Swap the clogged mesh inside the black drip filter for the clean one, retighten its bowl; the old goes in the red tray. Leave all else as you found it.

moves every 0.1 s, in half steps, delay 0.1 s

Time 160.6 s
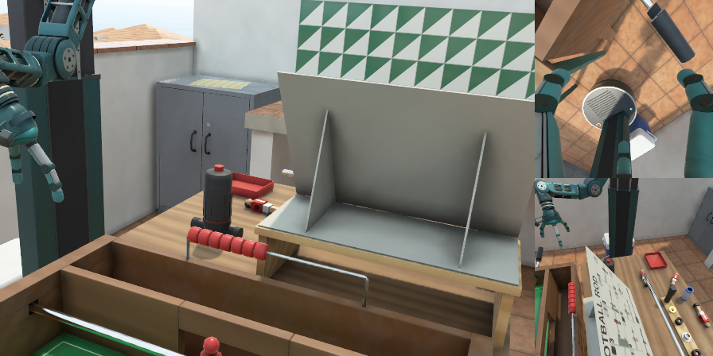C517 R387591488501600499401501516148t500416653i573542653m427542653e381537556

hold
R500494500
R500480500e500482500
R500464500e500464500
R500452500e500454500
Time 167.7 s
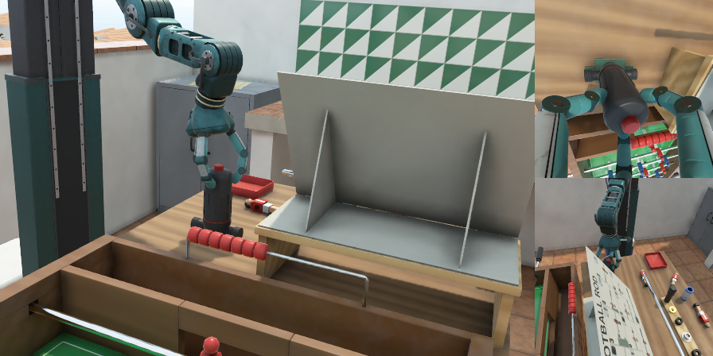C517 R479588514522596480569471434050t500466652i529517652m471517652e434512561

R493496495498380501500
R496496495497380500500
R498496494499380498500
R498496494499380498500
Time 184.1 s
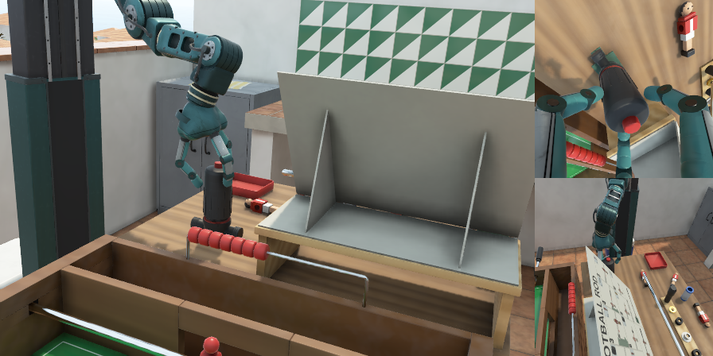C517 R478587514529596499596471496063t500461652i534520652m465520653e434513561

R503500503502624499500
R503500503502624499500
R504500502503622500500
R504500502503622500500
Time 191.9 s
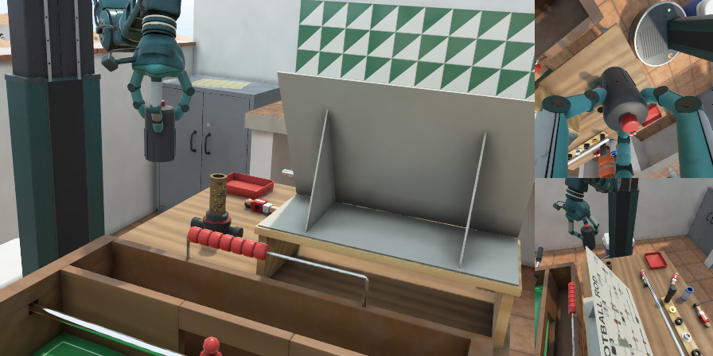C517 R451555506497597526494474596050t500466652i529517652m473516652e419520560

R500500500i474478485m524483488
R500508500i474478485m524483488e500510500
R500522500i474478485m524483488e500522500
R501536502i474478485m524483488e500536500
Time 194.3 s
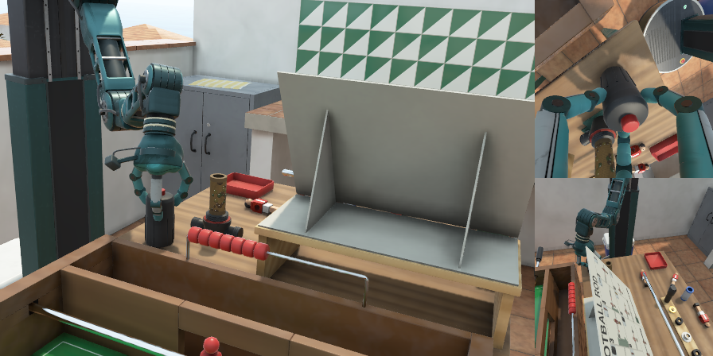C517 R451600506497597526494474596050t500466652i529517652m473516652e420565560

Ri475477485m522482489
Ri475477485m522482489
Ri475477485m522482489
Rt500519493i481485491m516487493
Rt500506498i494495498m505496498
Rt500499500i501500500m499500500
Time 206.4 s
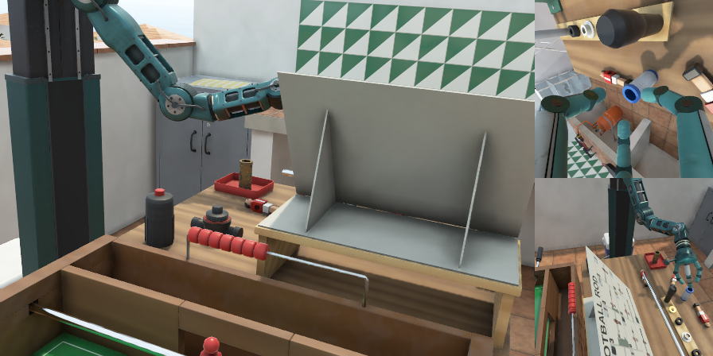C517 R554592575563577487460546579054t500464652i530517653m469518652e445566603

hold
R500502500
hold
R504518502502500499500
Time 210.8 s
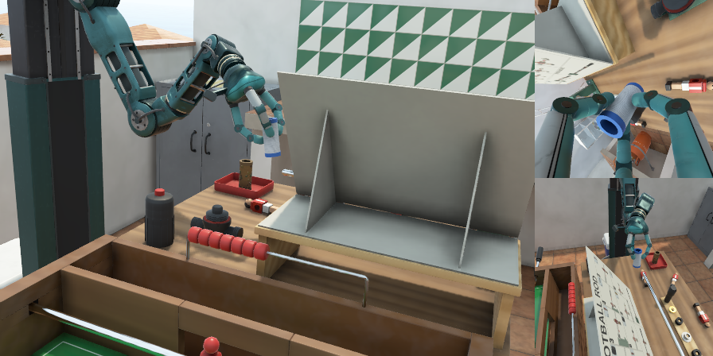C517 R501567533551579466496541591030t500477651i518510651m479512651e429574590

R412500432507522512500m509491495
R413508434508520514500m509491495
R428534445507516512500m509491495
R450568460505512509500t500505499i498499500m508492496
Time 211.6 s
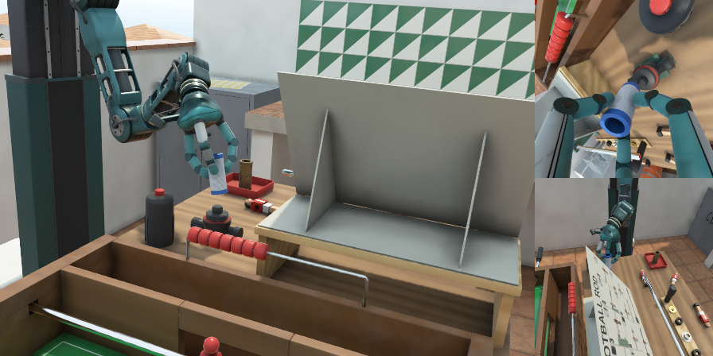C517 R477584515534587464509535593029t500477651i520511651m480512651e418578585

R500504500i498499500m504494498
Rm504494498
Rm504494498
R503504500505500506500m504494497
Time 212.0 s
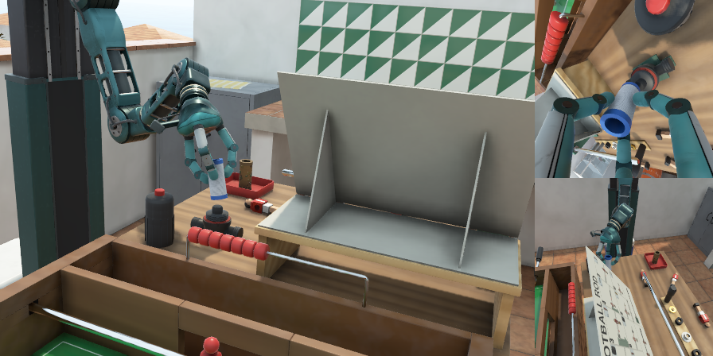C517 R477586515534587464509535593030t500477651i519511652m480512651e417579586

R506508498514500514500m504494497
R509510495518500519500m504494498
R509510495519500521500m504494498
R506512498514500517500m504494498
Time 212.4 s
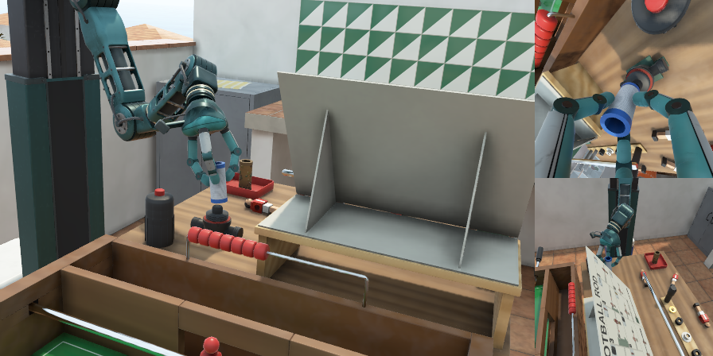C517 R478588514525593472506527596029t500477651i519511652m480512651e421576583

R503514500508500509500m504494498
R501516502504500505500m504494498
R500518500m504494498
R500518500m504494498
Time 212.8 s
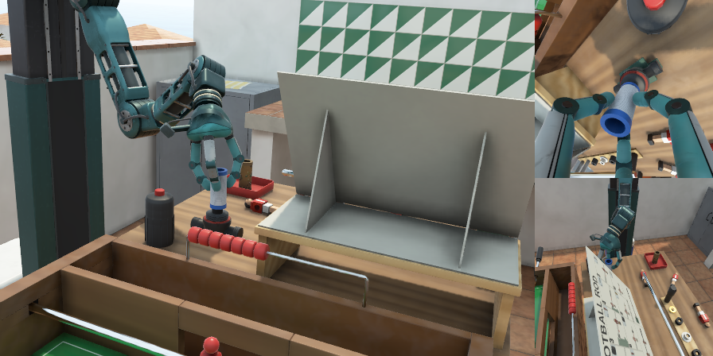C517 R479591515519596478504522598030t500477651i519511652m480512651e425573580

R500520500m504494498
R500514500m504494498
Rm504494498
Ri498499499m504494498
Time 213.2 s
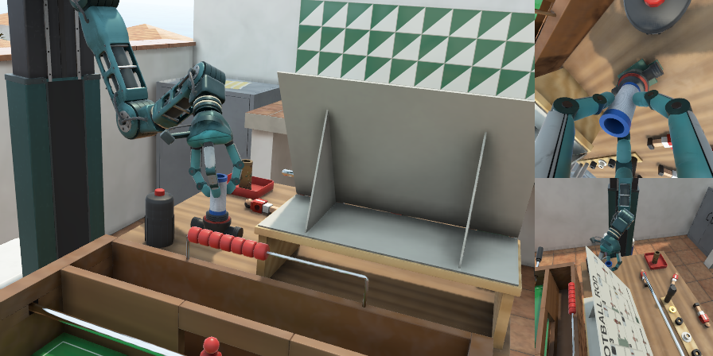C517 R479594514519596478505522597029t500477651i519511652m480512651e424574581

R500504500t500505498i497498498m505493497
Rt500506498i496497498m506493497
Rt500503499i498499499m503496499
Rt500499500i500500501m500500501
Ri501501501m499501500
Rt500498500i502501501m498501500
Rt500498500i503502500m498501500
Rt500497500i504502500m497502500
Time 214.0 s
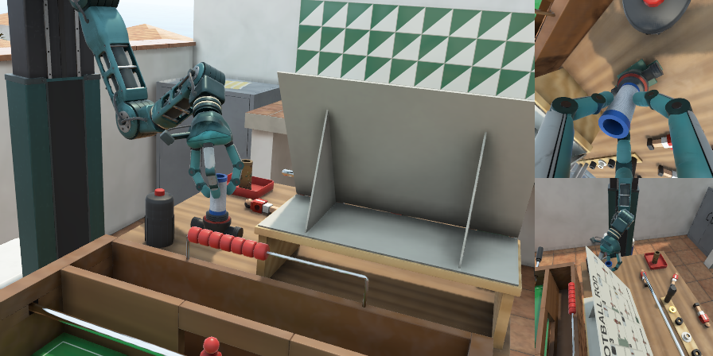C517 R479594514519596478504522598032t500475652i520511652m479512651e424574581

Rt500491500i510506500m492505500
Rt500485501i514508501m487508501
Rt500485501i514508501m486508501
Rt500489500i510506500
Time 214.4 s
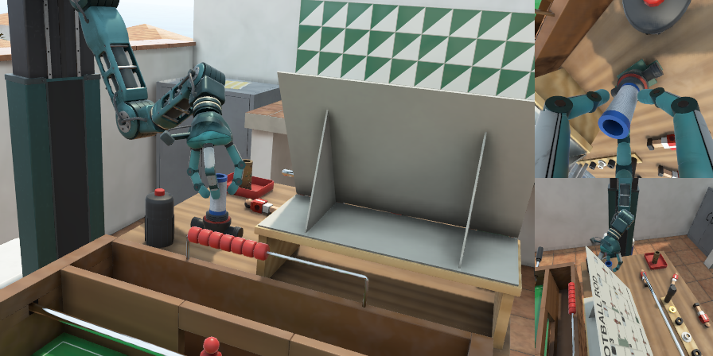C517 R479594514519596478504522598050t500466652i528516652m472516652e424574581

Rt500495500
hold
hold
hold
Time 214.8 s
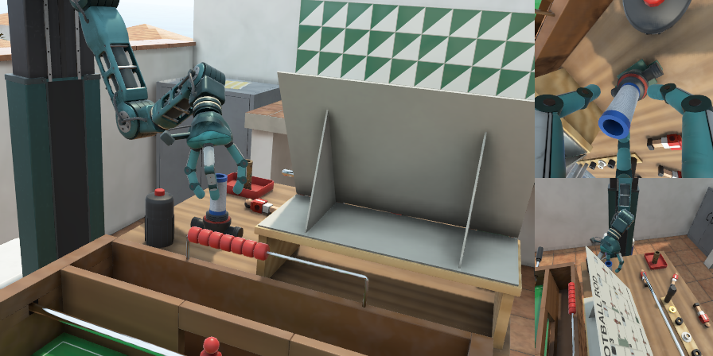C517 R479594514519596478504522598072t500456652i538522652m462522652e424574581

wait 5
R500498500
R500478500
R500448500
R493422498503500500500
R482410494510500502500
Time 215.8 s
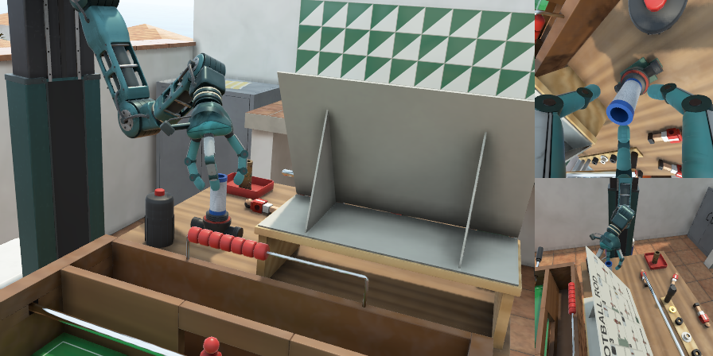C517 R479587514519596478504522598072t500456652i538522652m462522652e425573580

R457430481525498508500
R424472469541494516500
R402506461553492521500
R396518460557492521500
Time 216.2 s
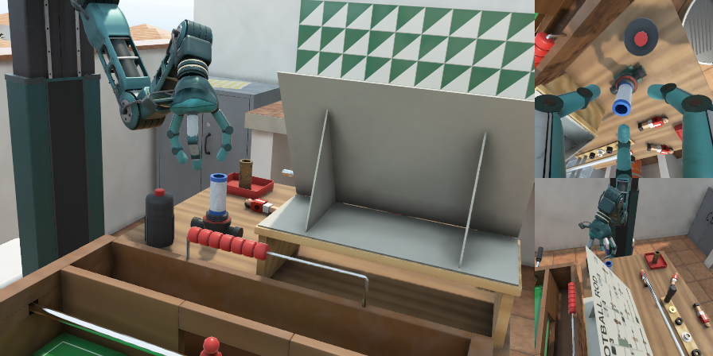C517 R467577511512599499501501600072t500456652i538522652m462522652e429565568

R414528466547494516500
R441542478530496512500
R471540493516498507500
R492520499
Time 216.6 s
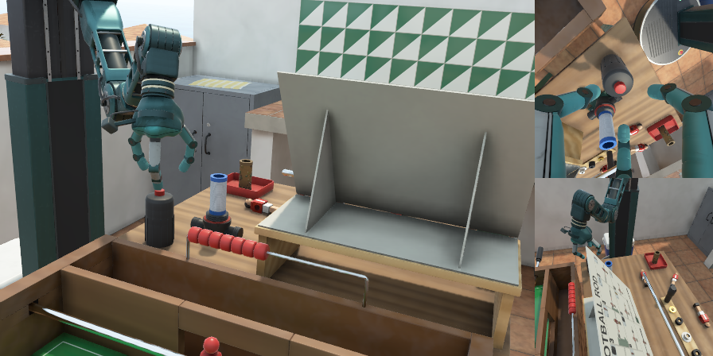C517 R451584505500596528499472596072t500456652i538522652m462522652e423559554

hold
hold
R500504500
R499522498t500502500i497498500m503498500
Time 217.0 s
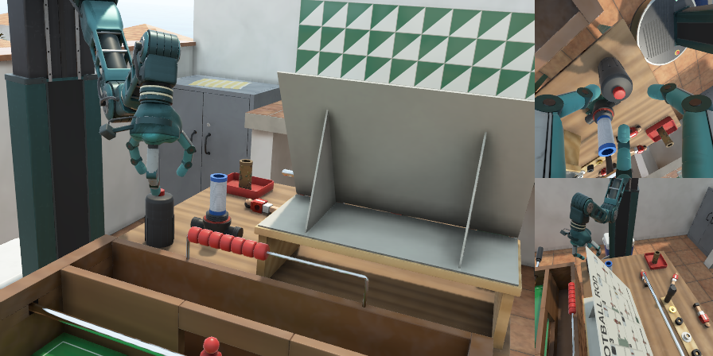C517 R451585505500596529499471596072t500456652i538522652m462522652e422559554

R499542498499500498500t500506499i493496499m507496499
R498552501t500501500i498499500m502499500
R498552501m499500500
R500546500
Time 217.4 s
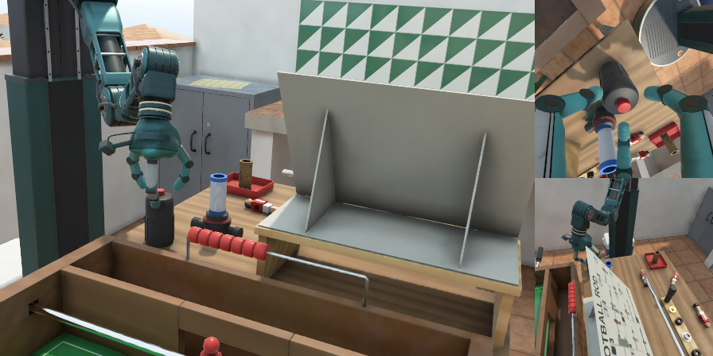C517 R450593505500596529499471596064t500459652i534520652m466520652e420562556

R500538500t500499500i502501500
R500522500
hold
hold
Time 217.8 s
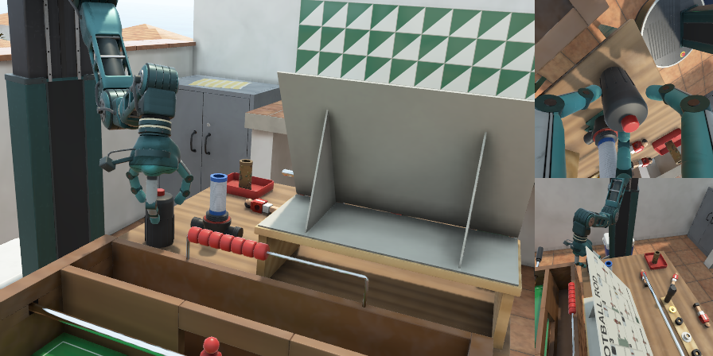C517 R450600505500596529499471596068t500457652i536521652m464521652e419564558

R501500502
hold
hold
Rt500505500i495497500m505497500
Rt500511500i491495500m509495500
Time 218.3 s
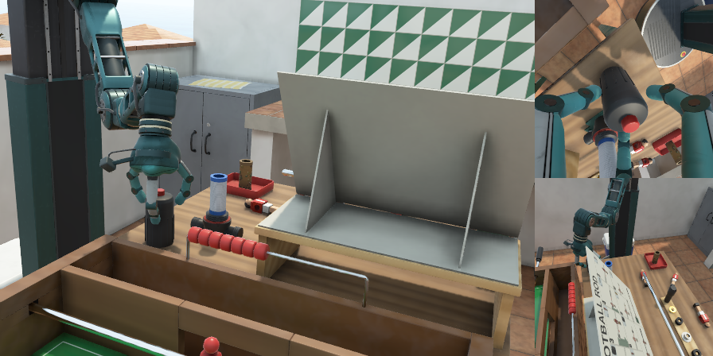C517 R451600505500596529499471596068t500458652i537521652m464521652e419564559

Rt500512500i490494500m509495500
Rt500506499i492496498m508496498
Rt500512496i484491494m517490494
R500500500t500521492i473485487m527484487
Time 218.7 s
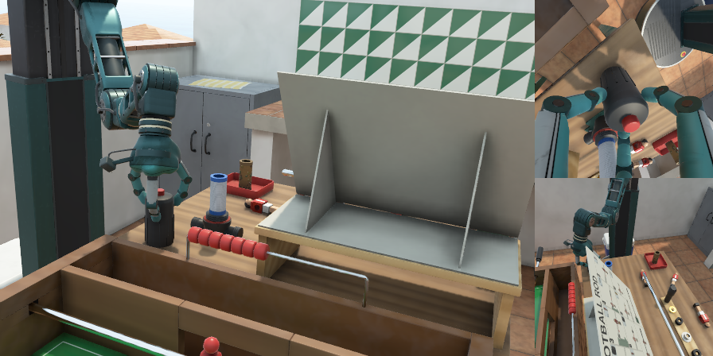C517 R450600505500596529499471596054t500465653i530518652m470517652e419564559

Rt500523491i472484486m528484486
Rt500522491
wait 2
R500496500
R500488500e500490500
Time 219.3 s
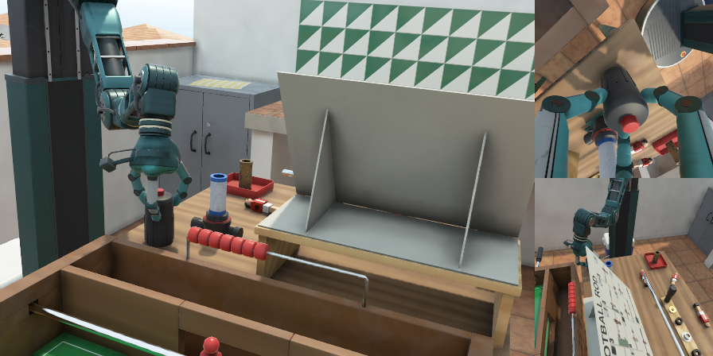C517 R450600505500596529499471596050t500466652i529517651m472516652e419564559

R500476500e500476500
R500464500e500464500
R500454500e502458499
R500446500e503454497
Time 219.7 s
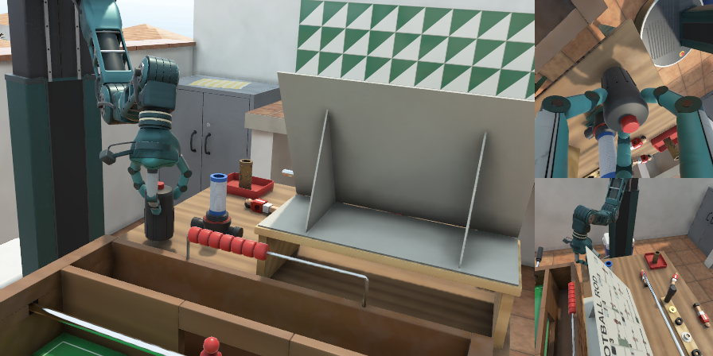C517 R451596505500596529499471596050t500466652i529517651m472516652e419560558

R500446500e502454499
R500452500e502454499
R500456500e500456500
R500458500e500456500
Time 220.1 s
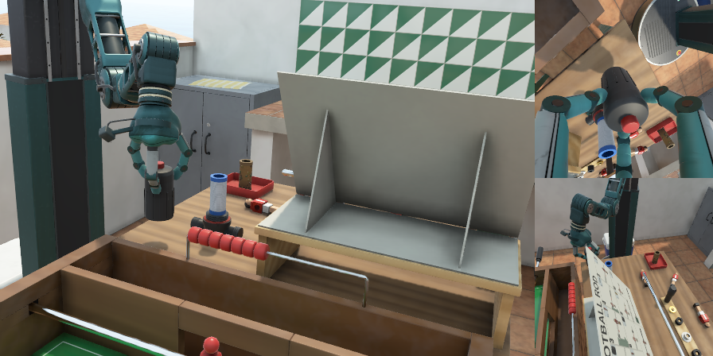C517 R451585505500596529499471596050t500466652i529517651m472516652e419550558

R500456500e500456500
R500458500e500458500
R500458500e500458500
R500458500e500458500
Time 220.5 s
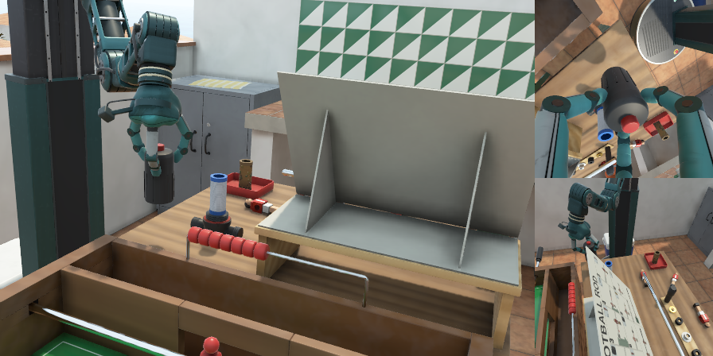C517 R451576505500596529499471596050t500466652i529517651m472516652e419541558

R500456500e500458500
R500458500e500458500
R500460500e500458500
R500458500e500458500
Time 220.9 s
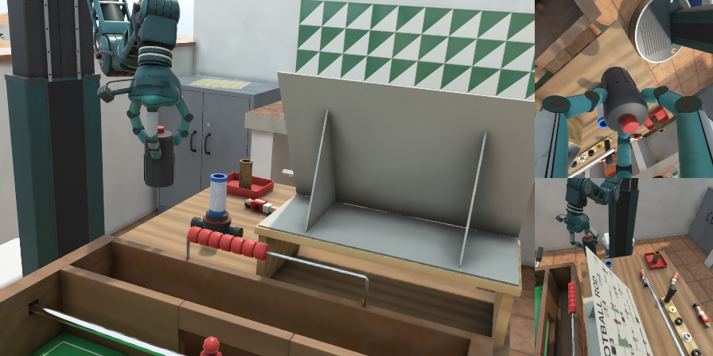C517 R451567505500596529499471596050t500466652i529517651m472516652e419533558

R498458501e500458500
R500458500e500458500
R500464500e500460503
R500474500e498464504
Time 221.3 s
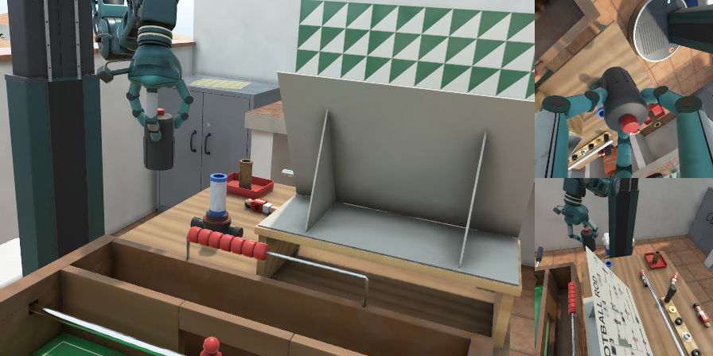C517 R450559505500596529499471596050t500466652i529517651m472516652e419524558

R500486500
hold
hold
R500498500
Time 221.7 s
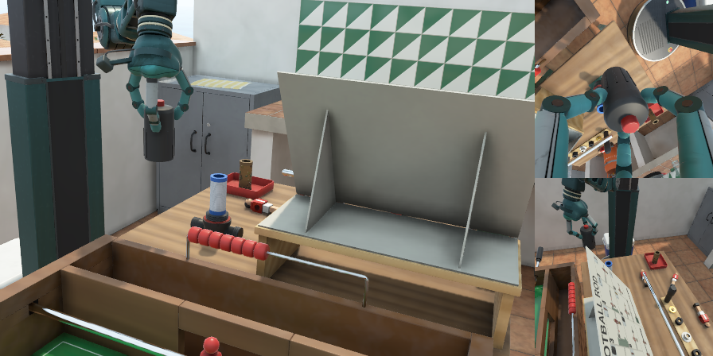C517 R450555505500596529499471596050t500466652i529517651m472516652e419519558

hold
hold
R518500506
R544502513500498500500
R572502519
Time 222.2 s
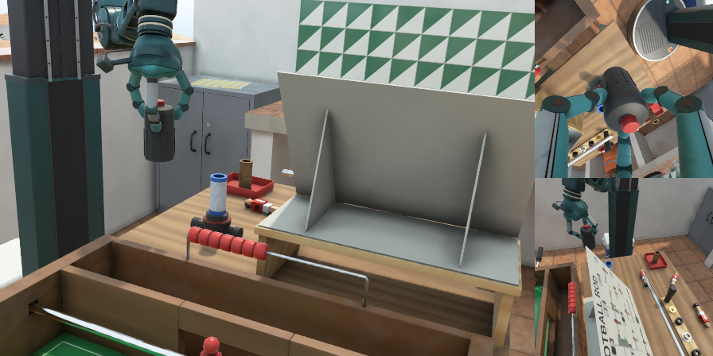C517 R451555506500596529499471596050t500466652i529517651m472516652e420519559

R588504524498496501500
R594506527498494501500
R592510529
R570522521
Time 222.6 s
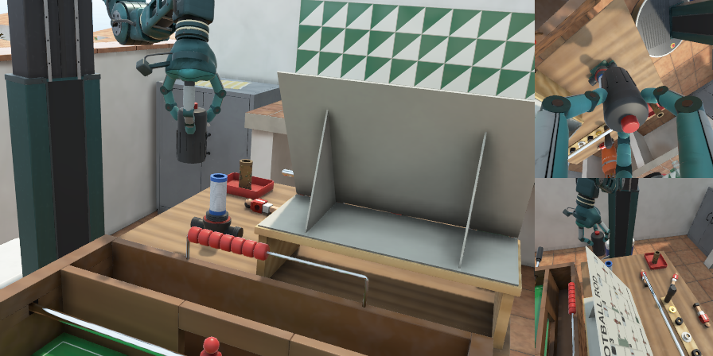C517 R468557510499596529496471596050t500466652i529517651m472516652e429515560

R543538512500498497500
R517534505i474483487
R506516501
hold
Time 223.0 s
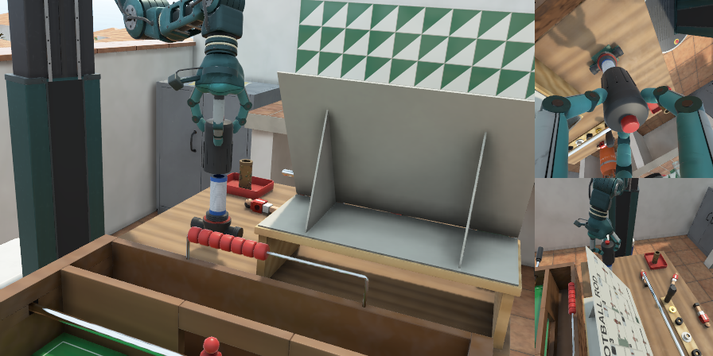C517 R479563514499596529495471596050t500467652i529517651m472516652e434513561

Ri474483487
Ri474483487
R501514502496500501500i474483487
R501536502492500499500i474483487
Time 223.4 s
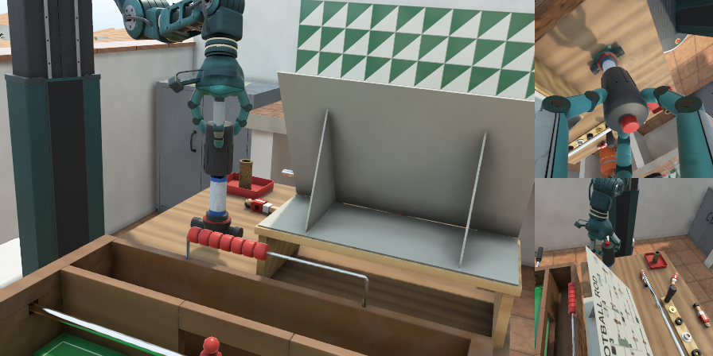C517 R479563513499596529494471596050t500467652i529517652m472516652e434513561

R500558503492500499500i474483487
R498572501i474483487
R500570500i474483487
R500562500i474483487
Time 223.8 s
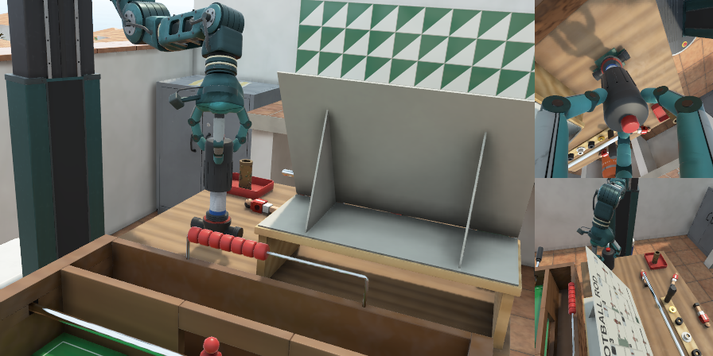C517 R479574514499597524494476597050t500467652i529517652m472516652e433516564

R500544500i474483487
R500528500i474483487
R500518500i474483487
R500516500i474483487
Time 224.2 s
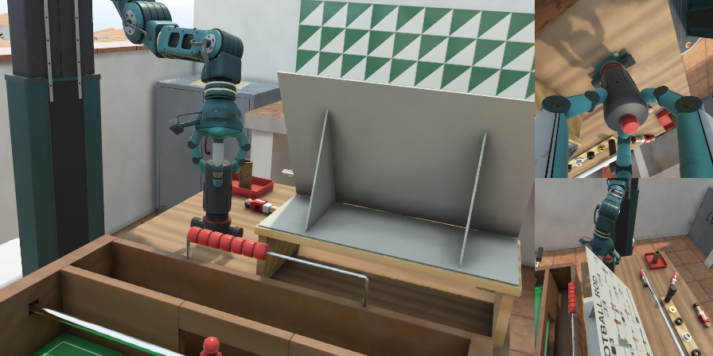C517 R479584514499597525494475597050t500467652i529517651m472516652e433515564

R499512498500518500500i474483487
R499504498500546500500i474483487
R496502501500578500500i474483487
R494502502500604500500i474483487
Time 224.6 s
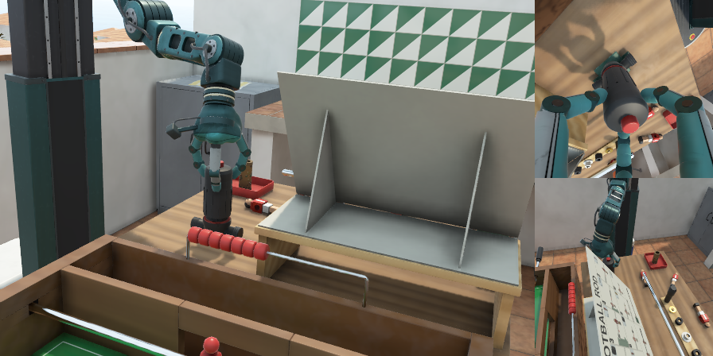C517 R479586514503597524508475597050t500467652i529517651m472516651e434514563

R494502502500618500500i474483487m526484487
R494502502500624500500i474483487
R495502504501624502500i474483487
R497502505501622502500i474483487
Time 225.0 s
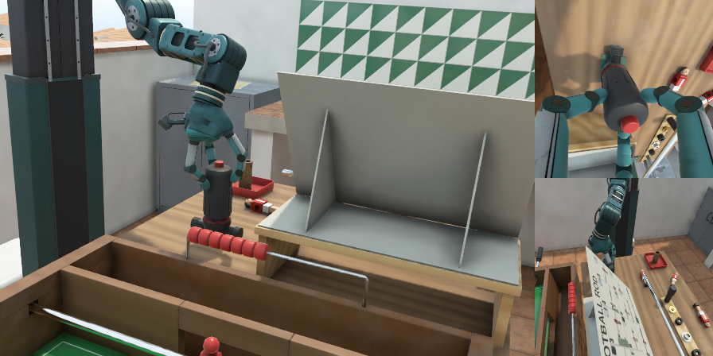C517 R479586514520597514575475561050t500467652i529517651m472516651e435513562

R497502505501622502500i474483487m526484487
R497502505500622500500i474483487m526484487
R498502504502624499500i474483487m526484487
R499502506502624499500i474483487m526484487
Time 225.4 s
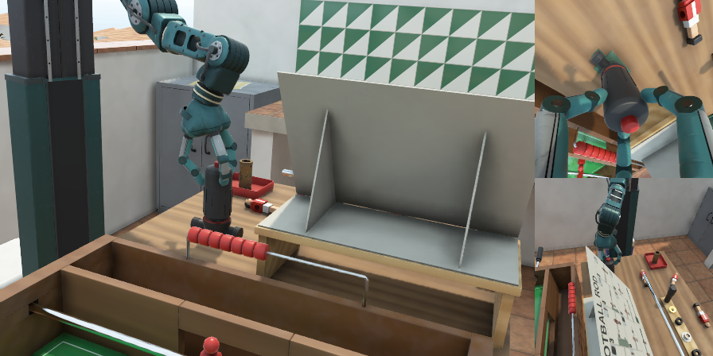C517 R479586514524597493595475482050t500467652i529517651m472516651e437510560

R501502504503622500500i474483487
R501502504503622500500i474483487m526484487
R501502502502624499500i474483487m526484487
R501502502500624497500i474483487
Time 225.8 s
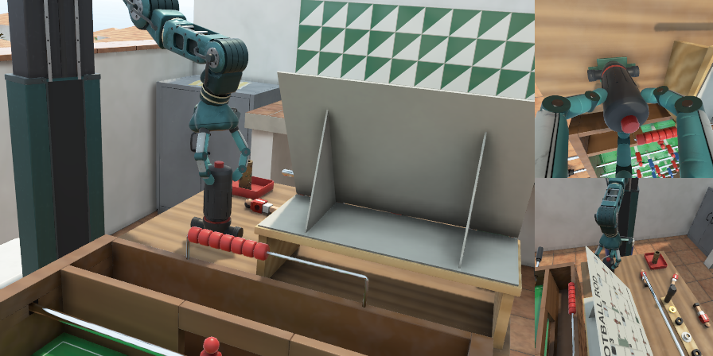C517 R479586514510597477547475415050t500467652i529517651m472516651e437507558

R501502502500624497500i474483487
R502502499502624499500i474483487
R502502499502624499500i474482487
R502502499500624497500i474483487
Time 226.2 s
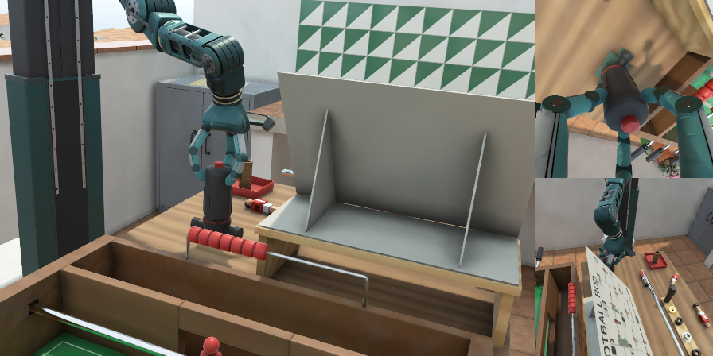C517 R479587514489597477464475410050t500467652i529517651m472516651e436509559

R500502497499624498500i474483487
R500502497499624498500i474482487
R500502497499608498500i474482487
R499502498499586498500i474482487
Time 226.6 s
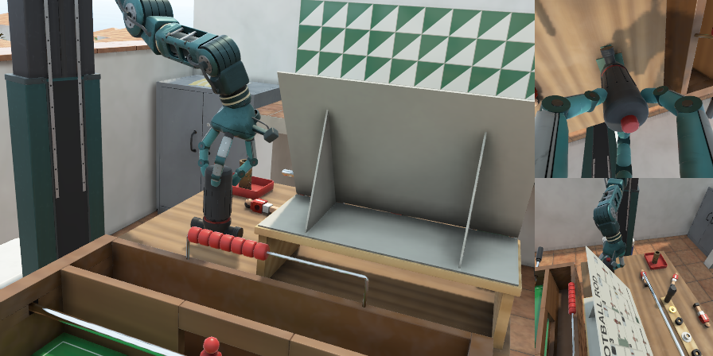C517 R480587514475597494408475471050t500466652i529517651m472516651e434512560

R499502498499552498500i474482487
R498502501499522498500i475482487
R498502501i475482487
Ri475482487
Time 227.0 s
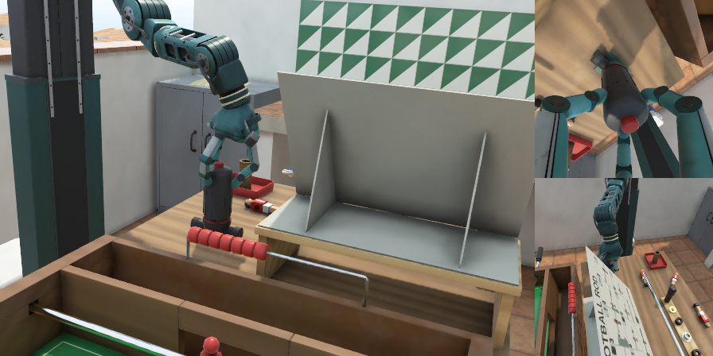C517 R480587514476597504404475511050t500466652i529517651m472516651e433514561

Rt500520492i477484489m523486489
Rt500509497i489492496m511493496
Rt500499500i500500501m500500501
Rt500499500i501500500m499500500
R498502501500496500500t500499500i501501500m499501500
R500500500498478504500t500499500i501501500m498501500
R501496502496454508500t500497500i502501500m497502500
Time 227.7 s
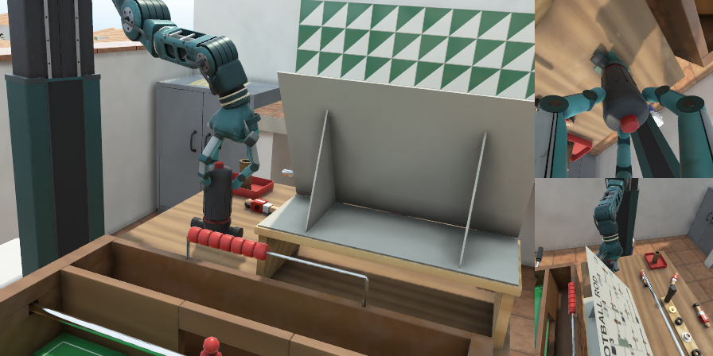C517 R479587514475597503404475509055t500463652i531518652m470517652e433514562

R501494502496424508500i502501500
R500496503498398504500i502501500
R498498504500382500500m498501500
R497500505500378500500m498501500
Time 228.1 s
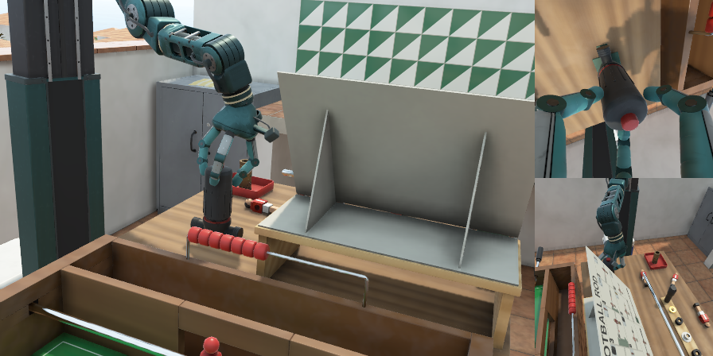C517 R479586514474596486416471454060t500461652i533519652m468519652e435512561

R497498503500378500500
R496498501500378500500t500499500i501501500
R494500499501378502500
R494500499501376502500
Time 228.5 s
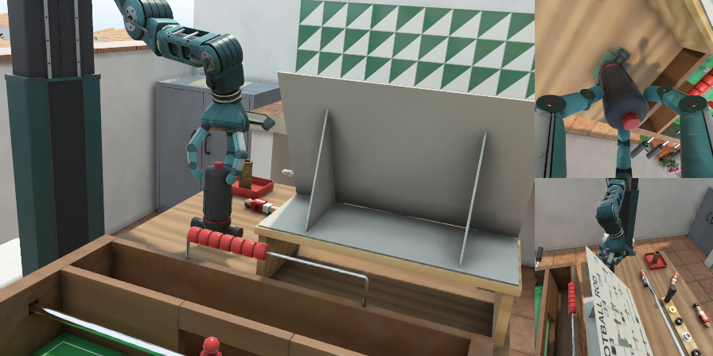C517 R479586515495595471482470406062t500460652i534520652m466520652e434513562

R496500498501378502500m499501500
R496500498500378500500
R496500498500378500500
R497500497500378500500m500500501
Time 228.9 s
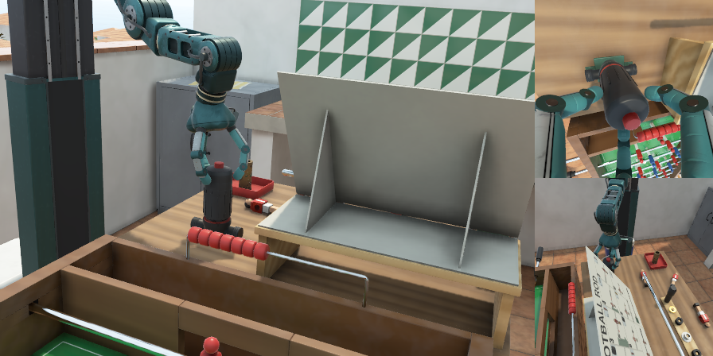C517 R478586514519595478561470426064t500460652i535520652m465520652e434513561

R499500496500378500500
R502500496498376501500
R502500496498376501500
R503498497498378501500
